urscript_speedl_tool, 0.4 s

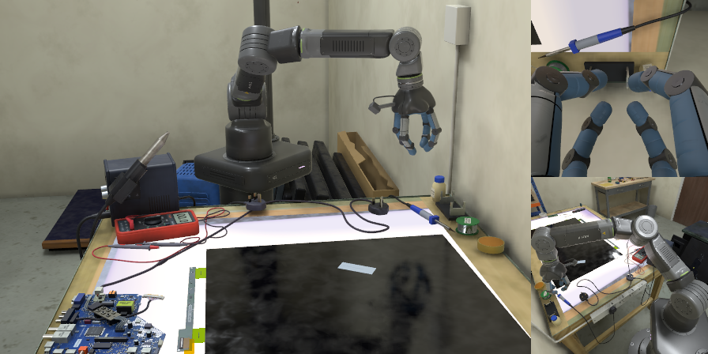R 360 447 1540, 16 99 1, 66 -11 74, 34, tips 0 -27 146, 23 0 145, 0 22 145, -23 0 145. Camera 617, -1 32 95, 100 3 0

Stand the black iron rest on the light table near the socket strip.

speedl(in_tool([-0.050, 0.000, 0.058, -0.06, -0.05, 0.00]), a=5)
rq_move(190)
set_thumb([0.000, 0.004, 0.000])
set_index([0.004, 0.000, 0.001])
set_middle([0.000, 0.005, 0.001])
set_ring([-0.004, 0.000, 0.001])
